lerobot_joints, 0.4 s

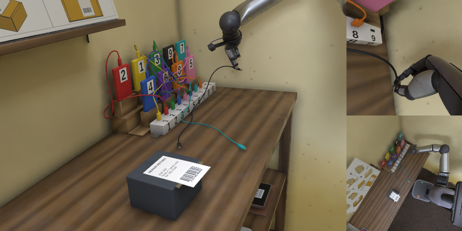R joints 148 63 8 99 71 79 -86, 413 -481 122, -29 -9 -95, 30 -95 0, 4, tips 13 28 105, 13 52 105, 6 38 53, -8 36 47. Torso joints 758. Base. Camera 333 708 419, 25 -89 -38, -97 -24 -8
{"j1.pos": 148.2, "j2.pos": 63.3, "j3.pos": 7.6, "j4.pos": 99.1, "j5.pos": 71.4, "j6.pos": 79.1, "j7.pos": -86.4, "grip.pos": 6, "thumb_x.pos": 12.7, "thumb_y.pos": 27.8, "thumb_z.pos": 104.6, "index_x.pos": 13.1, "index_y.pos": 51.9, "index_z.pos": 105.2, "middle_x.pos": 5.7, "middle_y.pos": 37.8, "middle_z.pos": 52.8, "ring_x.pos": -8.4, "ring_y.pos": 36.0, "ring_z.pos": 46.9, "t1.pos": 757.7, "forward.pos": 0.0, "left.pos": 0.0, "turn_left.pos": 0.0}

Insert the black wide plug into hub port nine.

{"j1.pos": 152.0, "j2.pos": 69.7, "j3.pos": 7.7, "j4.pos": 102.1, "j5.pos": 65.2, "j6.pos": 73.8, "j7.pos": -70.2, "grip.pos": 0, "thumb_x.pos": 13.1, "thumb_y.pos": 36.5, "thumb_z.pos": 101.9, "index_x.pos": 14.2, "index_y.pos": 44.4, "index_z.pos": 103.0, "middle_x.pos": 5.7, "middle_y.pos": 38.0, "middle_z.pos": 53.4, "ring_x.pos": -8.4, "ring_y.pos": 36.1, "ring_z.pos": 46.8, "t1.pos": 757.7, "forward.pos": 0.0, "left.pos": 0.0, "turn_left.pos": 0.0}
